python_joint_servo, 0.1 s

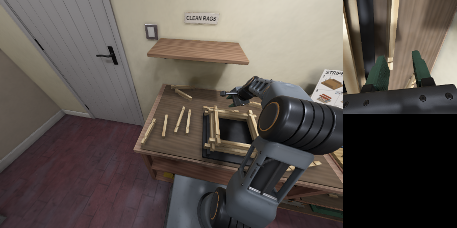R joints 13 21 95 22 43 44, 596 -71 936, 43 16 -89, 83 30 46, 41. Torso joints 372. Base. Camera 18 182 1398, 66 13 -74, 20 -98 0
arm.servo_j([0.219, 0.365, 1.650, 0.377, 0.749, 0.774])
arm.gripper.move(0.041)
torso.move(0.372)
base.move(0.000, 0.000, 0.000)

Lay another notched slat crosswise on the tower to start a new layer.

arm.servo_j([0.191, 0.495, 1.490, 0.232, 0.871, 1.011])
